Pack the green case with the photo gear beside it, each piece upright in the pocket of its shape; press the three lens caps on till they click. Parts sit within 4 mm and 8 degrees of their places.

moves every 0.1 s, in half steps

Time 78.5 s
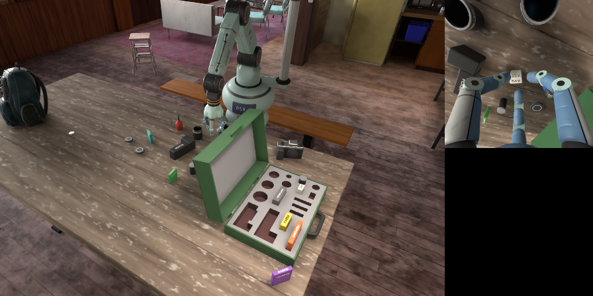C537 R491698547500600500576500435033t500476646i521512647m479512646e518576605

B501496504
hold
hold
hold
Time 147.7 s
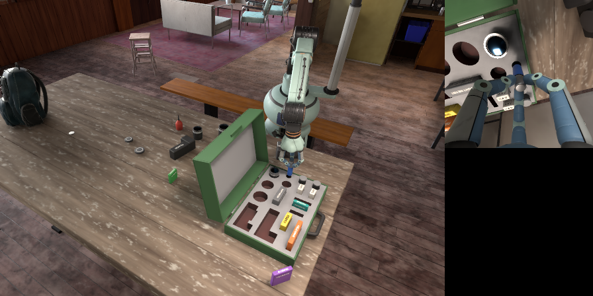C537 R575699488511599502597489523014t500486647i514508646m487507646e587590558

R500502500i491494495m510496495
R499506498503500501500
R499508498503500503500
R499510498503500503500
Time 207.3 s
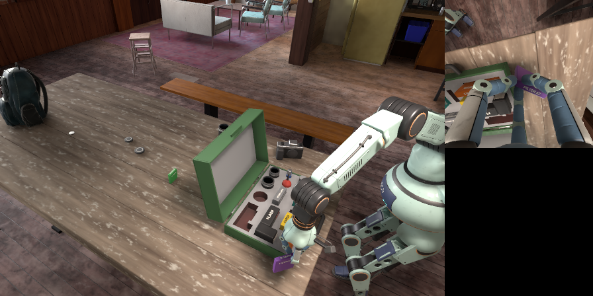C537 R556698378500600500404500472011t500488646i512507646m487507646e625601424

R538422574500526500500
R541434583500528500500
R540446592499532498500
R537456597501532497500
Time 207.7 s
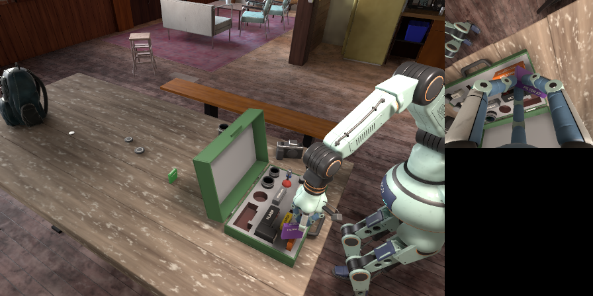C537 R565681398499600500400499496011t500488646i512507646m487507646e635581437

R533470603502530499500
R532482607500530500500
R535494609499532498500
R538506605499534498500
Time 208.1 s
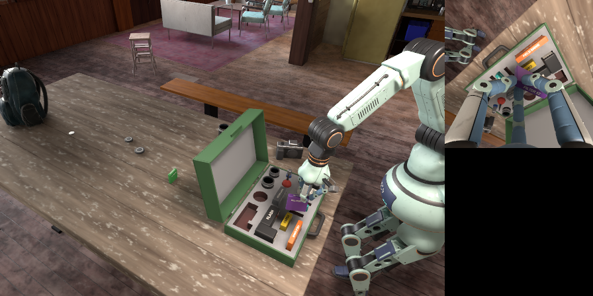C537 R573676421499600499402499519011t500488646i512507646m487507646e644570449

R544520599502534499500
R552532592502532499500
R555544581500530500500
R553556571500530500500
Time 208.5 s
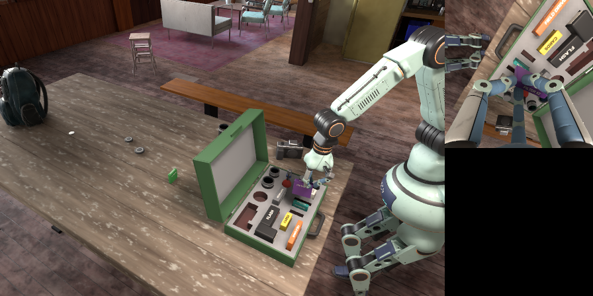C537 R584683441499600499409499542011t500488646i512507646m487507646e650564458

R537560547500520500500
R518560523502512499500
R505552509502506499500
R501540502
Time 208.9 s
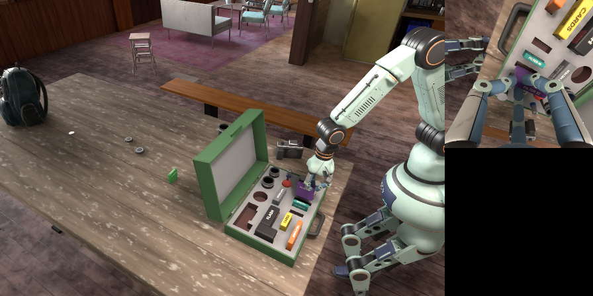C537 R589695448499600499415499552011t500488646i512507646m487507646e646567459

R500522500t500508496i486494492m515494493
R502506499500500500500
hold
hold
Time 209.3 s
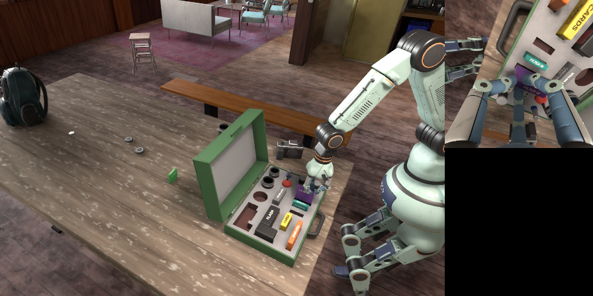C537 R589698447499600500415499553011t500488646i512507646m488507647e644568459

hold
R499502498503500501500
R499506498
R499508498504500501500
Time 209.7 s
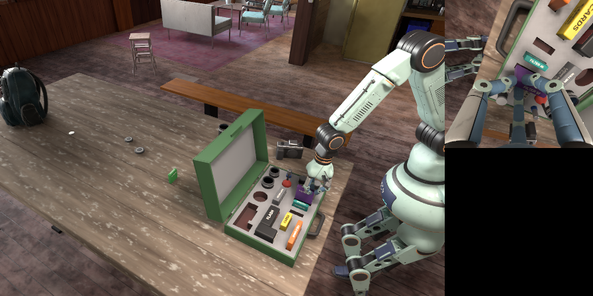C537 R589699447498600501415498553011t500488646i512507646m488507647e644568458

R499506498505500503500
R501508497
R502510499
R500512500
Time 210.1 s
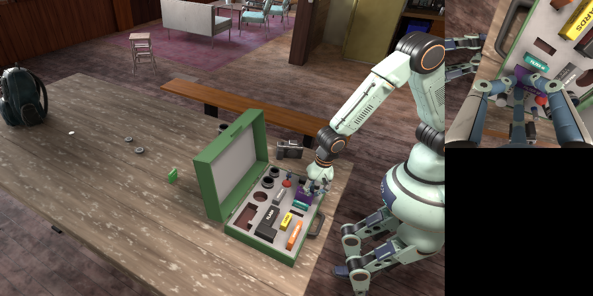C537 R589701447497600503415496552011t500488646i512507646m488507647e643569458

R498510501
R500510500
R500510500
R500512500
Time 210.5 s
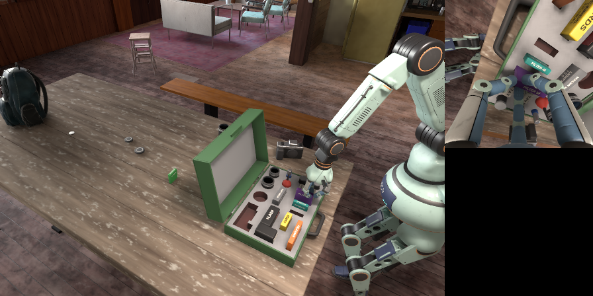C537 R589703447497600503415496552011t500488646i512507646m488507647e641570457

R500512500
R500510500
R500510500
R500512500
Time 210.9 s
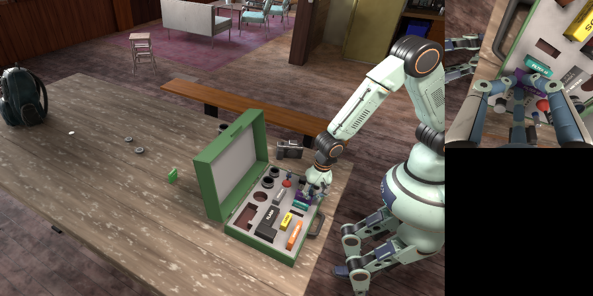C537 R589706447497600503415496553011t500488646i512507646m488507647e640572457

R500512500
R500510500
R500510500
R500510500i485494492m516494492
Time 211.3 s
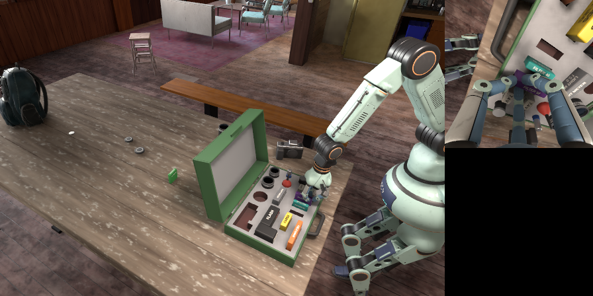C537 R589708447497600503415496552011t500488646i512507646m488507647e638573457

R500510500
R500506500
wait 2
Rt500506498i488496494m512495494
Rt500502499i496498498m504498498
Rt500499500i501500500m499501500
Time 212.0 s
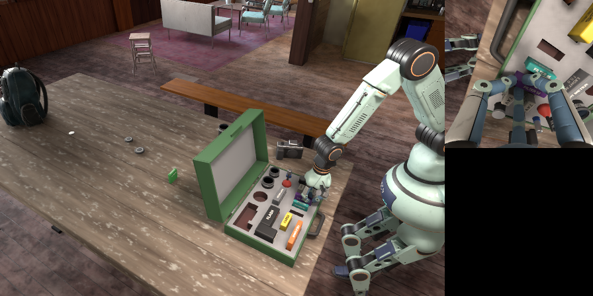C537 R589709447497600503415496552012t500487646i513507647m487507647e637574456

Rt500497500i503501500m497502500
Rt500495500i503502500m496502500
hold
hold
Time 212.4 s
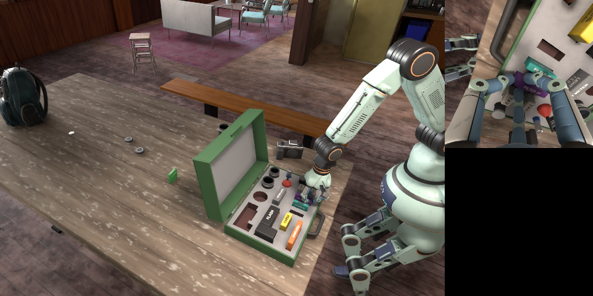C537 R589709447497600503415496552020t500483646i516509647m484509647e637574456

Rt500498500i501501500m499501500
R500498500t500494501i505503500m496503500
R500482500t500482501i515509500m485509500
R501466504500498500500t500475500i522513500m479512500
R506460523499494498500
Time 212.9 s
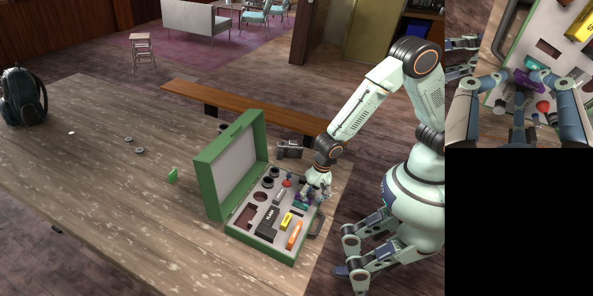C537 R589706447497600503415496552052t500465647i529516647m471517647e640571457

R508460550499490498500
R512458578499488498500
R514458599501486497500
R514462611501484497500
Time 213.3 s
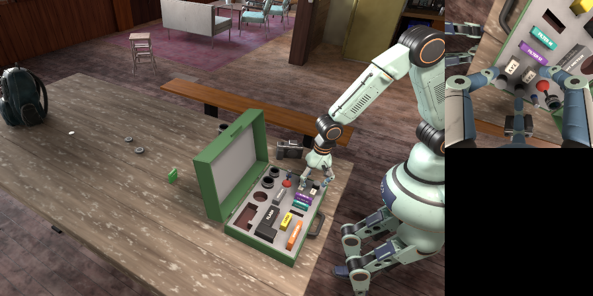C537 R592696463498600502410498544074t500455646i539522647m461522647e648566465

R514470616500486500500
R511478619502488499500
R510484623501488497500
R509490621501488497500
